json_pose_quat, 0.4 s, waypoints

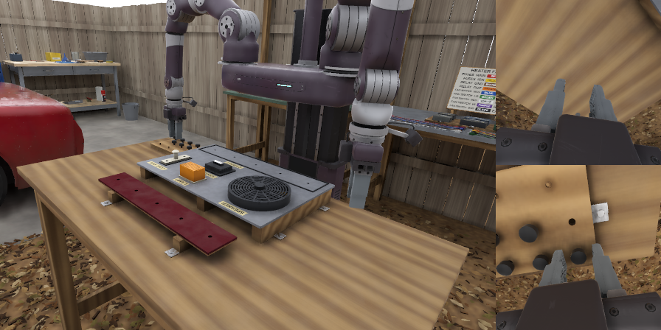R 65 -545 42, 0 0 -100, 0 -100 0, 36. L 246 344 133, 0 0 -100, -85 -53 0, 35. Base. Camera 838 573 413, -70 -63 -35, -68 73 5
{"right": {"position": [0.065, -0.545, 0.042], "rotation": [0.000, 1.000, 0.000, 0.001], "gripper": 0.036}, "left": {"position": [0.246, 0.344, 0.133], "rotation": [0.002, -0.873, 0.487, -0.001], "gripper": 0.035}, "base": [0.000, 0.000, 0.000]}

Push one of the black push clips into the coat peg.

{"right": {"position": [0.065, -0.545, 0.041], "gripper": 0.000}}
